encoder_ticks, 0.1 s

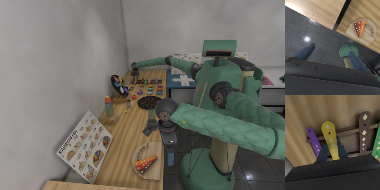R joints 77 79 -90 53 -84 78 -104, 630 -1022 27, 0 0 -100, -97 23 0, 30. L joints 9 99 10 112 105 -103 24, 556 613 383, 0 0 -100, 0 -100 0, 110. Torso joints 602. Base. Camera 668 1114 934, -5 -88 -47, -99 9 -7
2924,2948,1018,2648,1095,2932,869,30,2148,3175,2157,3320,3248,872,2317,110,602,0,0,2048

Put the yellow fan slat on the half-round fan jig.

2928,2950,1020,2651,1092,2936,870,27,2149,3175,2157,3320,3247,872,2317,110,602,0,0,2048
